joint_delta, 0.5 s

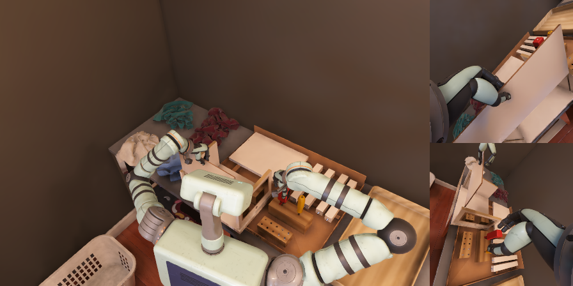R joints 119 82 -67 134 129 -80 67, 348 -106 421, 0 0 -100, 75 66 0, 40, tips 13 13 104, 18 66 106, 3 66 106. L joints 52 61 5 131 130 -134 88, 408 233 371, 3 -8 -100, -92 38 -6, 0, tips 14 -31 104, 18 -43 105, 3 -41 103. Torso joints 234. Base. Camera -373 -312 1373, 62 38 -69, 45 -89 -9

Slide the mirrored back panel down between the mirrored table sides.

R500500500500500500500501t500499500i500500500m499500499 L508502505493508508496500t502476489i498516492m501507496 B500500500
